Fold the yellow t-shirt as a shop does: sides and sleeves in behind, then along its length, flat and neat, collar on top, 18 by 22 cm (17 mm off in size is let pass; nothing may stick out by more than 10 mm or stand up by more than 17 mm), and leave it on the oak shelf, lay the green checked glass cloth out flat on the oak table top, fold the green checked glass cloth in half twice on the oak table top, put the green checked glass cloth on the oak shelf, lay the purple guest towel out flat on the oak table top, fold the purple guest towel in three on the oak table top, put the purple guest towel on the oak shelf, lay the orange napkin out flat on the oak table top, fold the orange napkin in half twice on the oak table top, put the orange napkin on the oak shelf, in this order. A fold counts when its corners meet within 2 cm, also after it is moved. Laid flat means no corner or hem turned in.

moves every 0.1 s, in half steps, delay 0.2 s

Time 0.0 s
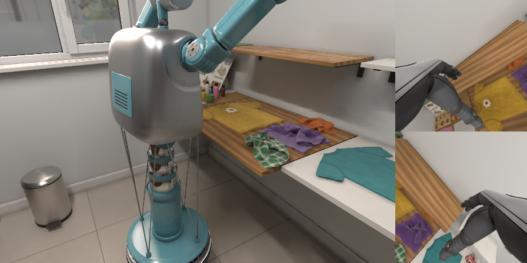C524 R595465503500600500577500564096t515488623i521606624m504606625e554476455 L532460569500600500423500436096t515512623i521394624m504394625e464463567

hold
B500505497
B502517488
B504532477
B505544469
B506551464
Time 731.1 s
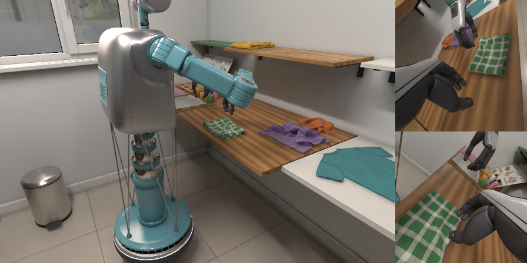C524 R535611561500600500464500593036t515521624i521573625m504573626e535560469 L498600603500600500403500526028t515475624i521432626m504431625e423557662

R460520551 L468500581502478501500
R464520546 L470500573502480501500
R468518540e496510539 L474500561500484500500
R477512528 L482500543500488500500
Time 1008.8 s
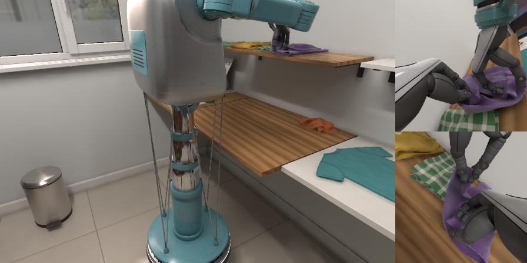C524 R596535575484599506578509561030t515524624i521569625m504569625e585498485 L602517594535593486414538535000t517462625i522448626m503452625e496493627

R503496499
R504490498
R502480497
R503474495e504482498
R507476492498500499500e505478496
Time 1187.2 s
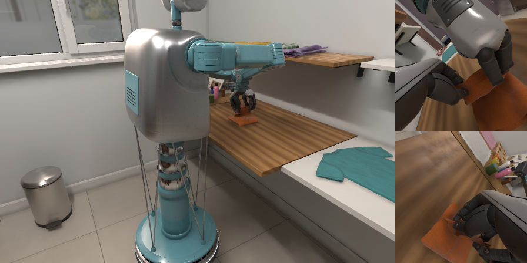C524 R551619583522596485461523589000t515543623i521555625m504551624e570535506 L569619591512597480451523584000t517455622i522446625m504449623e485564625

R489524519497500498500e480534519 L490524517497500498500
R494522515498500499500e484530516 L492522514498500499500
R496518511e488526509 L493520512498500499500
R495514509e490524506 L497514510
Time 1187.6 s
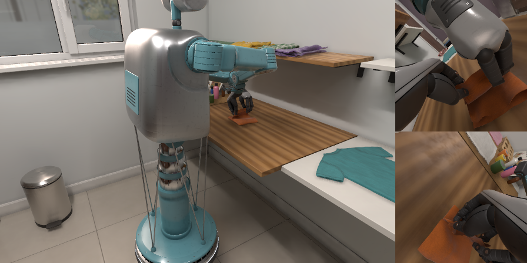C524 R549624587523595481461527588000t515543623i521555625m504551624e565540512 L566624595513596477452527583000t517455622i522446625m504449623e483567624

R497510505e495520501 L499510506
R498506503e496516502 L498506503
Re498510499
R500500500
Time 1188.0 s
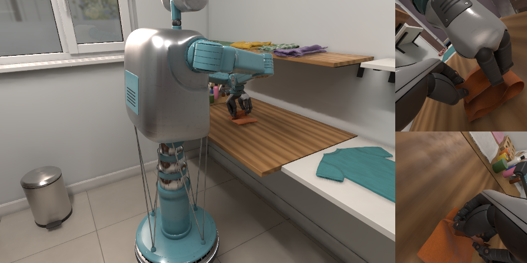C524 R548627589524595481461527588000t515543623i521555625m504551624e563545513 L566627597514596476452528583000t517455622i522446625m504449623e483568624

hold
hold
hold
hold
R502500501e499510497
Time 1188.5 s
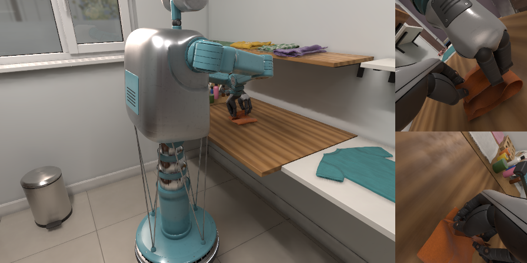C524 R548627589524595481461527588000t515543623i521555625m504551624e562546513 L565627597514596476452528583000t517455622i522446625m504449623e483568624

R504502500e499516497 L503502499
R504504500e499516497 L504504500
R504504500e499514497 L503504502
R504504500e498514496 L503504502
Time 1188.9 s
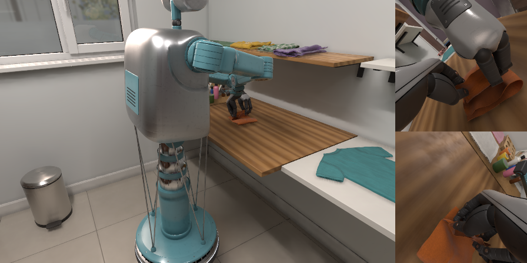C524 R548627589524595481461527588000t515543623i521555625m504551624e562548513 L566627597514596476452528583000t517455622i522446625m504449623e483568623

R504502500e498514496 L504504500
R504502500e498514496 L504504500
R503504499498500499500e498514496
Re498512499
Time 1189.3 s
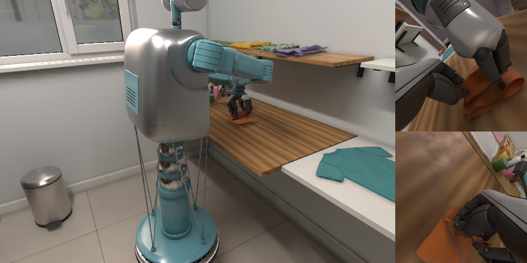C524 R549628589523595481461527588000t515543623i521555625m504551624e562551512 L566628597514596476452528583000t517455622i522446625m504449623e484568622

hold
hold
hold
R499500502503500502500t501512495i499490496m500498498 L498502503505500503500t503474486i498520490m500506496
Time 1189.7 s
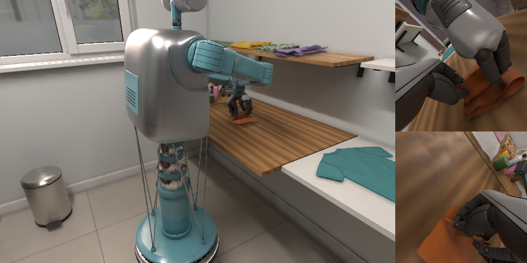C524 R549628589524595480461528588000t515543623i521555625m504551624e562553511 L567628598514596476452528583000t517455622i522446625m504449623e485568622

R498500503507500504500t501503498i499497498m500503500e502514488 L497502505510500506500t500491495i498507496m500498499
R498498503510500506500t500492501i500504500m500509501e504522481 L497498505514500508500t499511502i500493500m500488502
R498498503513500505500t500489501i500507500m500511501 L498496503516500509500t499519503i501488501m500485503
R500496504513500505500t500488502i500507501m500509501 L499498502516500509500t500522503i501488501m501486502
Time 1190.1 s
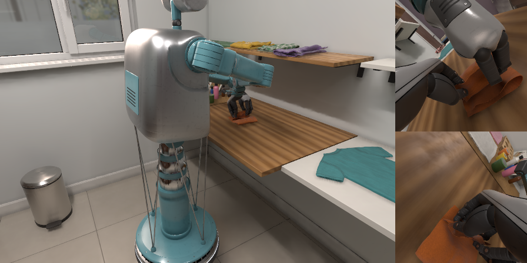C524 R549628589522596484461524589000t515542623i521556625m504553624e562554510 L566629599511598481451522585000t516454621i520444625m504447623e485567623

R500494504513500505500t500493501i500504500m500504500 L499498502516500509500t500513502i500492501m500493501
R499490502511500504500t500498500 L499496502516500509500t500504500i500498500m500498500
R497486501509500505500 L498496503516500509500
R499484502507500504500 L498496503516500509500
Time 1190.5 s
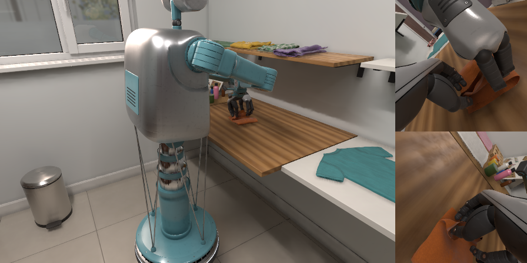C524 R549627591518598493460514591016t515531624i521562625m504563625e564557506 L566628600505600493450509586028t515475625i521432626m504432626e486564624

R499482502505500503500 L497496505514500508500
R499482502504500500500 L497496505510500506500
R499482502504500500500 L496496507509500505500
R500482500503500502500 L495500509
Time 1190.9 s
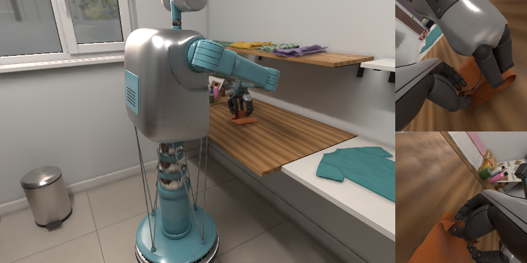C524 R548623591516599498460508591016t515531624i521562625m504563625e566557503 L565627601498600503450496587026t515474624i521432626m504432626e488561625

R501482498503500502500 L494500510503500502500
R501484498503500502500 L493502512
R501486498505500503500 L492502514502500501500
R502490497505500503500 L492504514
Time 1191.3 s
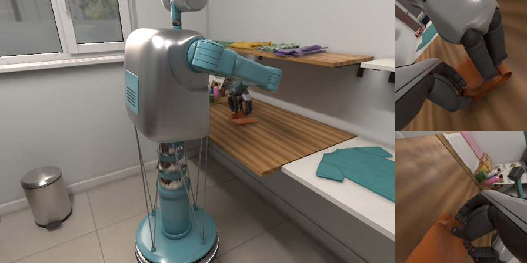C524 R548620591515599501460506591016t515531624i521562625m504563625e567556501 L564627603496600507450492586026t515474624i521432626m504432626e488560625

R503494495503500502500 L493506512
R503494495503500502500 L494506510
R503496495503500502500 L495506509
R504498493 L497506505
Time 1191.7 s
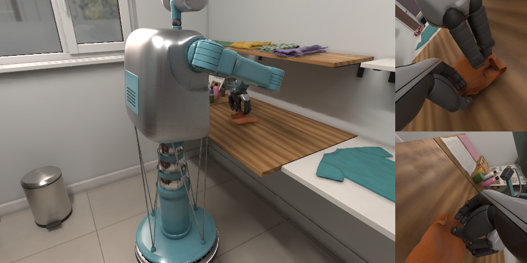C524 R548618590513599504460502592016t515531624i521562625m504563625e569556499 L562628606496600508450491586026t515474624i521432626m504432626e487560626

R504500493 L498506503
hold
hold
hold
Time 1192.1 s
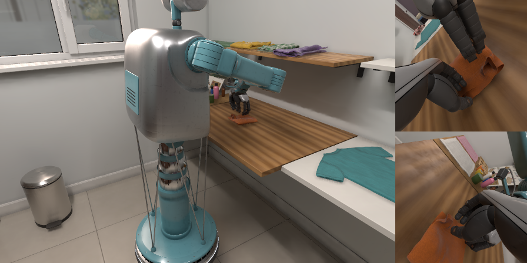C524 R549617589513599505460500592016t515531624i521562625m504563625e570556497 L561629607496600508450491586026t515474624i521432626m504432626e486560626

R502502501498500499500
R503504499497500498500
R504508498491500495500
R505512499487500495500
R504516500485500494500 L500502500
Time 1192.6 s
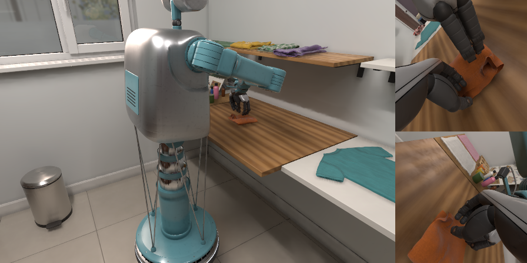C524 R550618589514599503460503592016t515531624i521562625m504563625e569556497 L561629607496600508450491586026t515474624i521432626m504432626e486560626

R503516499487500495500
R497516501493500496500
R492516502497500498500
R489516503 L500502500
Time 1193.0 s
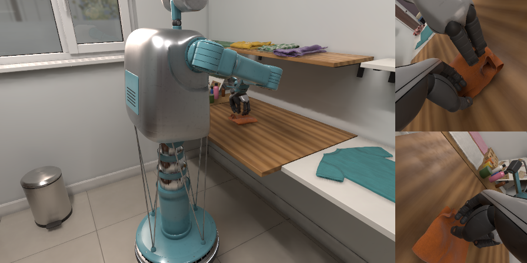C524 R551621588518598494460513591016t515531624i521562625m504563625e567555502 L561629607496600508450491586026t515474624i521432626m504432626e486560626

R491514504
R491512504
R488512505 L501502498
R488510505
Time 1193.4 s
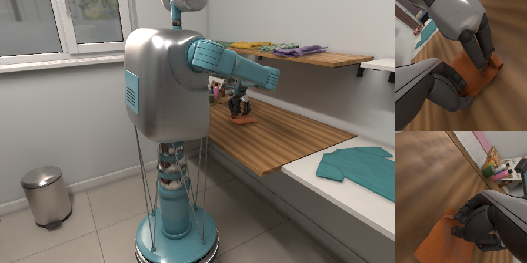C524 R549624589518598493460514591016t515531624i521562625m504563625e566556503 L561630607496600508450491586026t515474624i521432626m504432626e486561626

R489510503 L500502500
R492510502
R495512501 L500502500
R497512501 L500504500
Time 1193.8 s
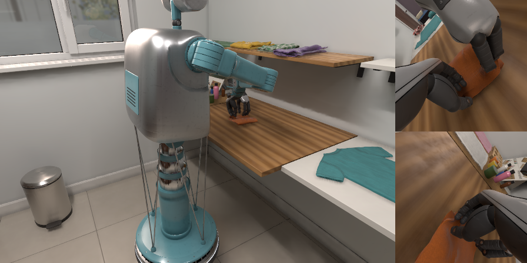C524 R546627590518598493460514591016t515531624i521562625m504563625e564558505 L561630607496600508450491586026t515474624i521432626m504432626e486561626

R497512501
R497512501 L500502500
R497510501 L500502500
hold
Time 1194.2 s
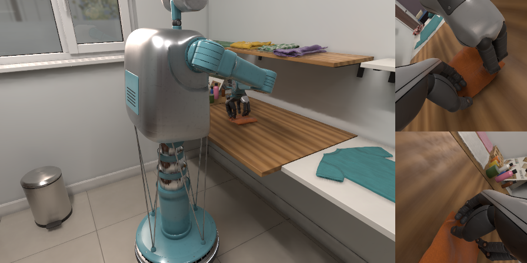C524 R546629590518598493460514591016t515531624i521562625m504563625e563559505 L561631607496600508450491586026t515474624i521432626m504432626e486561626

R500504500
hold
hold
hold
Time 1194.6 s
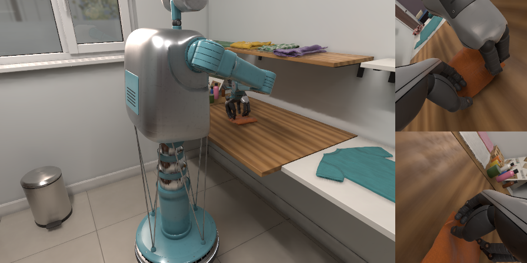C524 R545630590518598493460514591016t515531624i521562625m504563625e563560505 L561631607496600508450491586026t515474624i521432626m504432626e486561626

R500496500
R500494500 L499496502
R500488500 L499490502e500488507
R501482498 L499486502
R501478498 L499482502
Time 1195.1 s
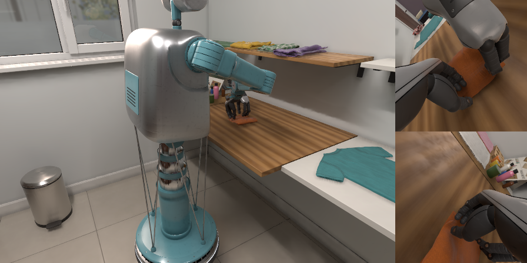C524 R545630590518598493460514591016t515531624i521562625m504563625e563560505 L561631607496600508450491586026t515474624i521432626m504432626e486561626

R502478497 L498480503
R505476491502504501500 L497478505500496500500
R510478483503510502500 L494480506498492499500
R516482472502518504500 L490484510498488499500
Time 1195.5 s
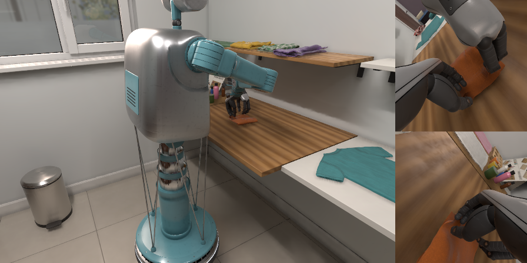C524 R545626590518598493460514591016t515531624i521562625m504563625e564558504 L561627608496600508450491586026t515474624i521432626m504432626e486558628

R521484464503524506500 L488486514497482498500
R524486458505528507500e528496447 L487486515497480498500
R526488455506530506500 L484486516497478498500
R527488453506530506500 L484488516497478498500
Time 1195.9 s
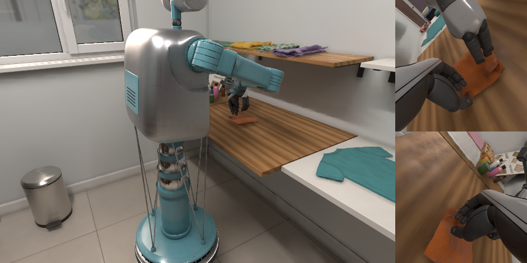C524 R548621584515599493471511595016t515531624i521562625m504563625e569557497 L559623610496600506442493581026t515474624i521432626m504432626e481557631

R527488453505528507500 L484488516498478496500
R527488453505528507500 L486486517498478496500
R526488455506530506500 L485486519497478498500
R525488452503530506500 L485486519497478498500
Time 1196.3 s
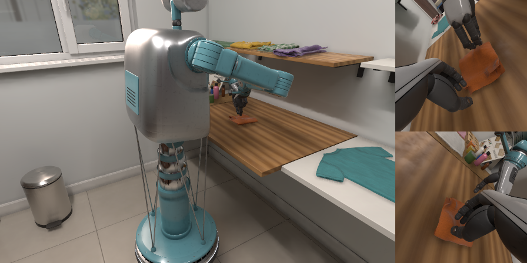C524 R554619574508600495492506600016t515531624i521562625m504563625e574557484 L556620613497600504430496571026t515474624i521432626m504432626e473556636

R526488455503528506500 L486486517497478498500
R524490458504526505500 L487488515498480496500
R520490465504522505500 L489490512499482497500
R512494475502516504500 L492494507498488499500e486488508
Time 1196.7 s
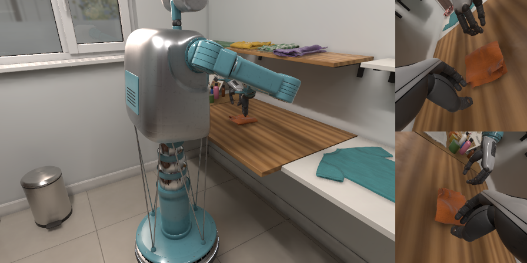C524 R559616565503600498514502599016t515531624i521562625m504563625e575559472 L553617617499600501419499559026t515474624i521432626m504432626e466554639

R508498486501510503500 L495498504500494500500
R503500495 L498500503500498500500
R501500498500500500500
hold
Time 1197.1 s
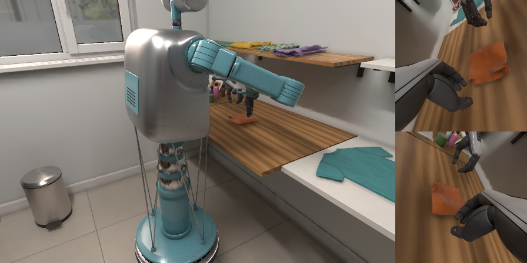C524 R562614559500600500526500596016t515531624i521562625m504563625e575560465 L551616618500600500414500551026t515474624i521432626m504432626e462552641

R500500500
Lt500503500i500498500m500498500
L499500497498502499500i500497500
L497502494498504496500
L492508486494510494500i500499500
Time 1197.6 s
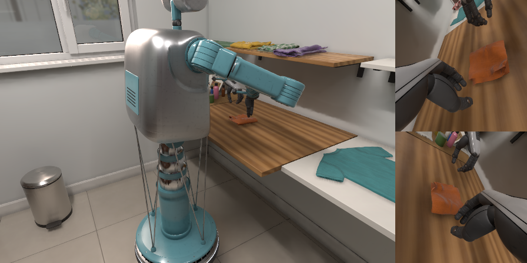C524 R562614559500600500526500596016t515531624i521562625m504563625e575560465 L551616619500600500414500551028t515475624i521431625m504431626e462552641

L488512477493518492500
L486516471491522488500
L487516467489524487500
L485518466487526486500
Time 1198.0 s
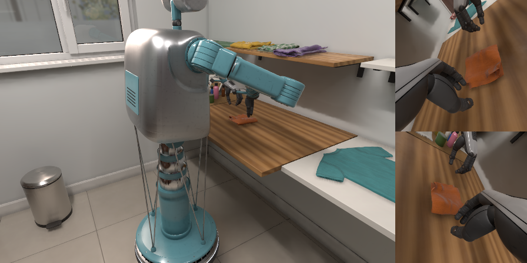C524 R562614559500600500526500596016t515531624i521562625m504563625e575560465 L549618615505600496419507558031t515476624i521430626m504430626e460554641

L485518466487526486500
L487518470489524487500
L490518473490520490500
L493518475491516492500
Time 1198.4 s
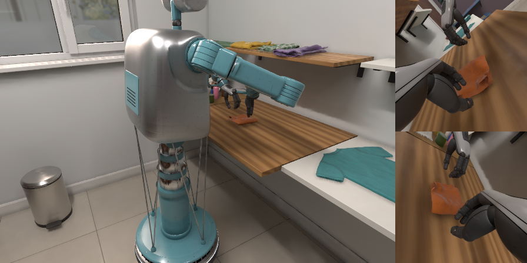C524 R562614559500600500526500597016t515531624i521562625m504563625e575560465 L546621607514598485433520571031t515476624i521430626m504430626e458560639

L497518477492514493500
L498518480494512494500
L499518481493512496500
L498516483493510496500
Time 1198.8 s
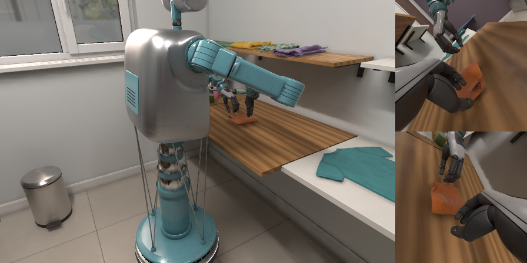C524 R562614559500600500526500596016t515531624i521562625m504563625e575560465 L545625602517596477443529577031t515476624i521430626m504430626e458565636

L499514486495508497500
L500510488497506498500
hold
L499502497500502500500
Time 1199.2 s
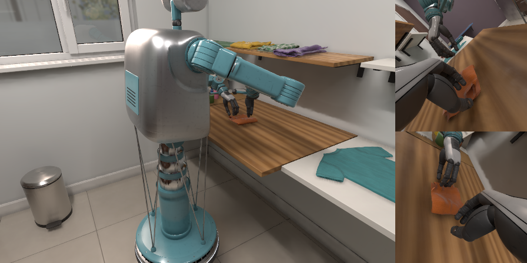C524 R562614559500600500526500596016t515531624i521562625m504563625e575560465 L545628598518594471449534579031t515476624i521430626m504430626e460569633

hold
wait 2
L501500498
L503502495
L503502490
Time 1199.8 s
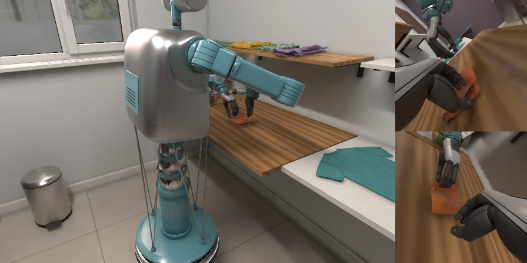C524 R562614559500600500526500596016t515531624i521562625m504563625e575560465 L545629598518594471450534580031t515476624i521430626m504430626e460570633

L503502486
L505502482
L507500483
L509500484
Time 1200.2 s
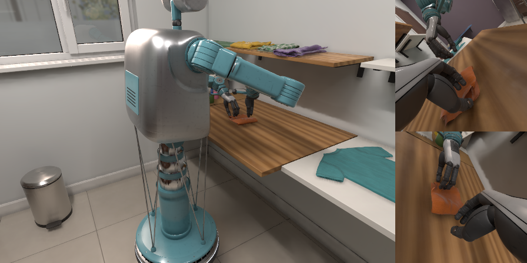C524 R562614559500600500526500596016t515531624i521562625m504563625e575560465 L546629596518594471450534580031t515476624i521430626m504430626e461570632

L509500484
L509498484
L511498485e510496499
L513498489e513494498
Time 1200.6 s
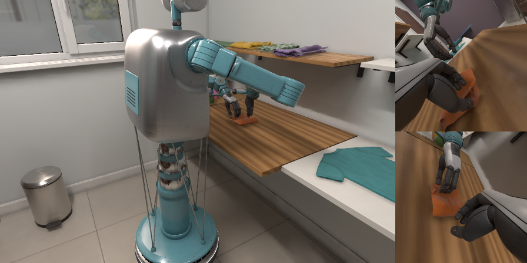C524 R562614559500600500526500596016t515531624i521562625m504563625e575560465 L547629592518594471450534580031t515477624i521430626m504430626e462571631

L513498494
L514498499
L517498503
L519496506
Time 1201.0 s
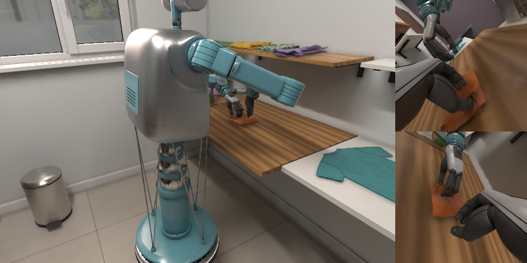C524 R562614559500600500526500596016t515531624i521562625m504563625e575559465 L550629590518594471450534580031t515477624i521430626m504430626e465570631

L518498508
L517500510
L517500510
L517500510
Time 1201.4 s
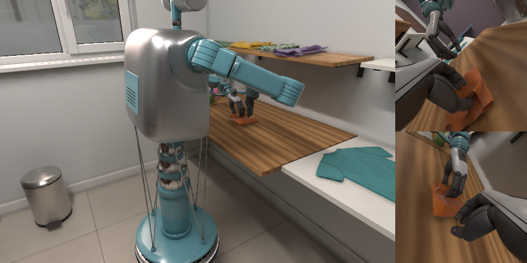C524 R562614559500600500526500596016t515531624i521562625m504563625e575559465 L554628591518594471450534580031t515477624i521430626m504430626e469570630

L516500509
L512500507
L510500503
L503500502
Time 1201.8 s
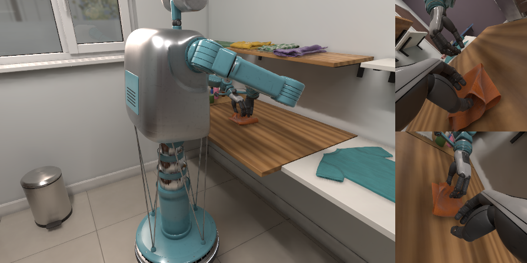C524 R562614559500600500526500596016t515531624i521562625m504563625e575559465 L557628593518594471450534580031t515477624i521430626m504430626e472570628

hold
hold
hold
hold
L498498499
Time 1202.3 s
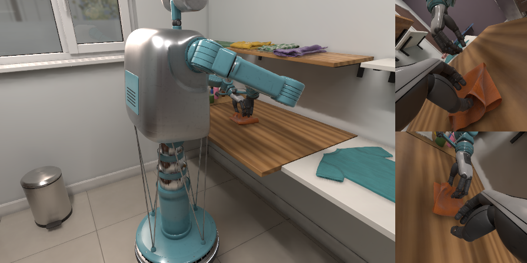C524 R562614559500600500526500596016t515531624i521562625m504563625e575559465 L558628593518594471450534580031t515477624i521430626m504430626e473570627

L495496497
L492494493
L490494494
L490496494
L490498494
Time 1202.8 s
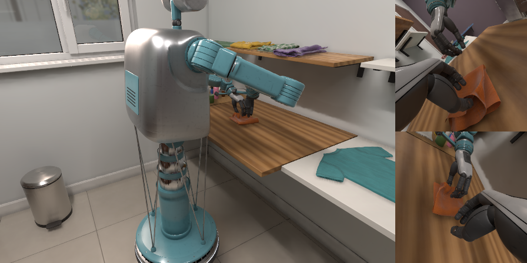C524 R562614559500600500526500596016t515531624i521562625m504563625e575559465 L557627592518594471450534580031t515477624i521430626m504430626e472570628

L490498494
L492498498
L495498497
hold
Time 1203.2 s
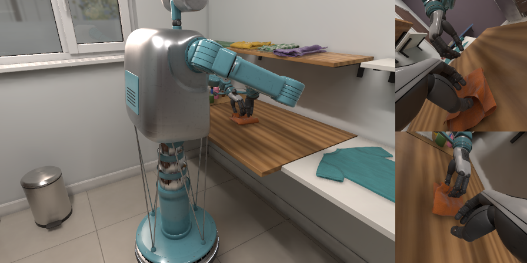C524 R562614559500600500526500596016t515531624i521562625m504563625e575559465 L555627591518594471450534580031t515477624i521430626m504430626e469570629

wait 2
L500502500t500495500i500506500m500506500
hold
L500502500i500506500m500506500
L500504500t500496500i500506500m500506500
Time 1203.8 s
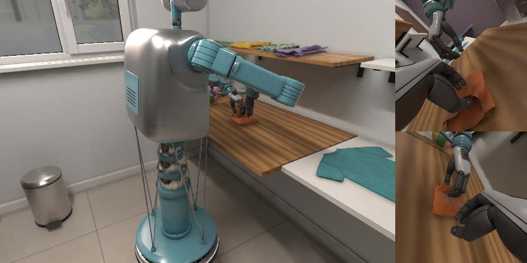C524 R562614559500600500526500596016t515531624i521562625m504563625e575559465 L554627591518594471450534580029t515476624i521431626m504431626e469570630

Lt500496500i500506500m500506500
L500502500t500496500i500506499m500506499
L499502502t500496500i500506499m500506499
L497504505t500496500i500505500m500506500
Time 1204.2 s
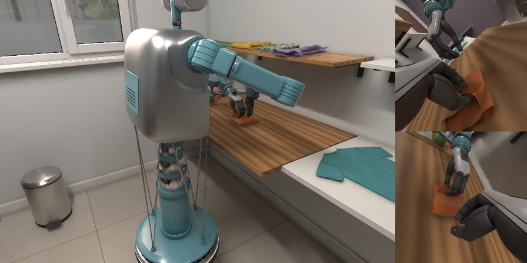C524 R562614559500600500526500596016t515531624i521562625m504563625e575559465 L554627591518594471450534580015t515470624i521439626m504439626e469570629

L496502507t500496500m500505500
L497502505t500496500i500504500m500505500
L498502503t500496500i500505500m500505500
L498502503t500496500i500505500m500505500
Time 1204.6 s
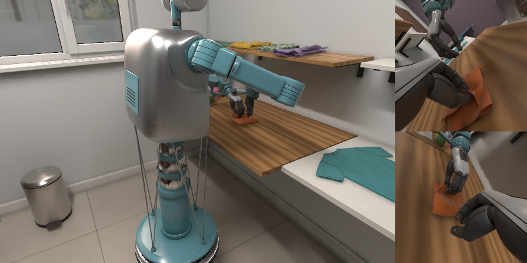C524 R562614559500600500526500596016t515531624i521562625m504563625e575559465 L554628592518594471450534580004t515465624i521445626m504447626e469571629

L498500503t500495500i500506499m500504500
Lt500495500
Lt500494500
Lt501491497i499507497m500504498
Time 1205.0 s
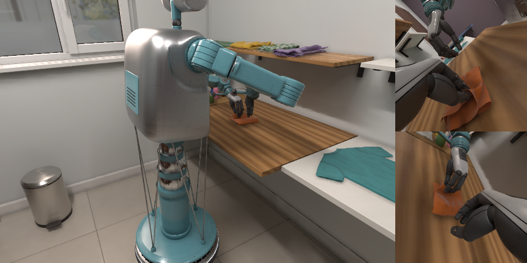C524 R562614559500600500526500596016t515531624i521562625m504563625e575559465 L553628593518594471450534580000t515462625i522449626m504452626e468571630

Lt503476490i497517493m501508495
Lt505464481i496525487m502513492
Lt505461478i495527485m502513492
Lt506463479
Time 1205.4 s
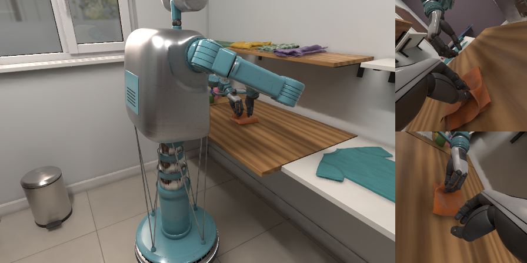C524 R562614559500600500526500596016t515531624i521562625m504563625e575559465 L553628593518594471450534580000t515460625i522450625m504453625e468571630

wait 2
R502500497 L502500497
R503500490500502500500 L504500489 B501503503
R505500480 L507500479500502500500 B502506506
R507500472500502500500 L511502474500504500500e516498496 B503508508
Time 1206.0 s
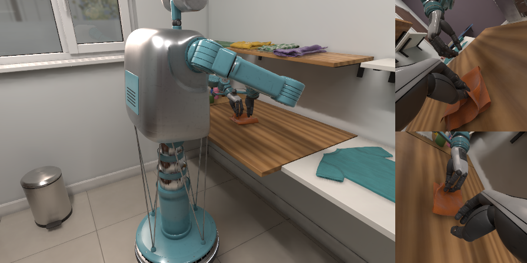C524 R562614559500600500526500596016t515531624i521562625m504563625e575559465 L554628592518594471450534580000t513458624i522453625m504454625e468571629

R510500464500504500500e502490464 L515502467500504500500 B504510510
R511500458500506500500 L517500459500504500500 B505512511
R511500455500506500500 L517498456498506499500 B505513512
R509500454 L518500455498506499500 B505513513
